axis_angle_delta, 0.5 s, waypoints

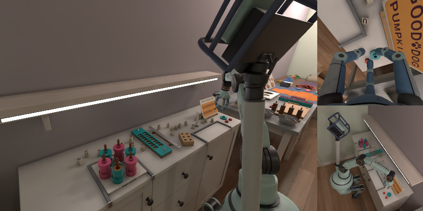R 391 -442 110, 0 0 -100, 60 -80 0, 29, tips 0 -22 147, 20 11 147, -20 12 147. Base. Camera -152 686 573, 70 -61 -38, -64 -77 5

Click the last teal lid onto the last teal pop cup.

position: -0.6 -7.4 -4.8; rotation: -0.94 -0.33 -0.03 0.5; index: 0.0 0.0 0.0; middle: 0.0 0.0 0.0
base: 0.0 0.0 0.0
